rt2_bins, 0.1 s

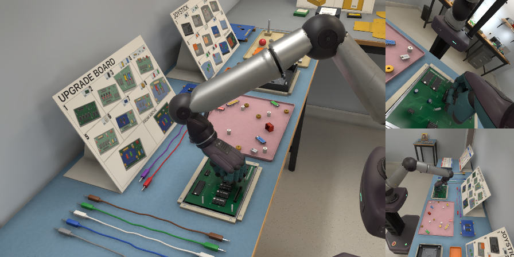R 484 163 18, 0 0 -100, -100 -1 0, 0, tips 18 40 106, 19 52 108, 6 43 73, -10 40 65, -21 39 59. Base. Camera 276 859 693, 33 -75 -57, -92 -39 -3

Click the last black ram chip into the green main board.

0 127 128 128 128 128 128 255 128 128 128 128 128 128 128 128 127 128 128 127 128 128 128 128 128 128
